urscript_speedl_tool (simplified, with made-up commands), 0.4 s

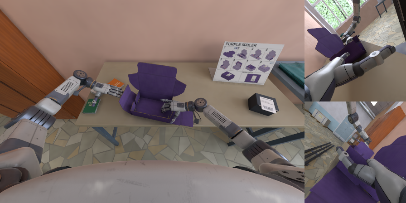R 104 625 352, -49 86 10, -86 -50 8, 8, tips 108 60 59, 20 81 125, 2 84 126, -13 77 121, -38 129 77. L -288 573 437, 27 96 -4, -95 27 15, 96, tips 123 -19 42, 27 -144 97, 4 -154 101, -18 -145 97, -38 -123 85. Base. Head 0 54. Camera 1403, 0 81 59, 100 0 0

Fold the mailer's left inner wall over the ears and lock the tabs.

right: speedl(in_tool([0.000, 0.000, 0.000, 0.00, 0.00, 0.00]), a=5)
right: rq_move(255)
right: set_thumb([0.000, 0.000, 0.000])
right: set_index([0.000, 0.000, 0.000])
right: set_middle([0.000, 0.000, 0.000])
right: set_ring([0.000, 0.000, 0.000])
right: set_little([0.000, 0.000, 0.000])
left: speedl(in_tool([0.007, -0.062, 0.001, 0.14, 0.01, 0.00]), a=5)
left: rq_move(0)
left: set_thumb([0.000, 0.000, 0.000])
left: set_index([0.000, 0.000, 0.000])
left: set_middle([-0.001, -0.007, -0.007])
left: set_ring([0.000, 0.000, 0.000])
left: set_little([0.000, 0.000, 0.000])
set_base([0.000, 0.000, 0.000])
set_head([0.00, 0.00])
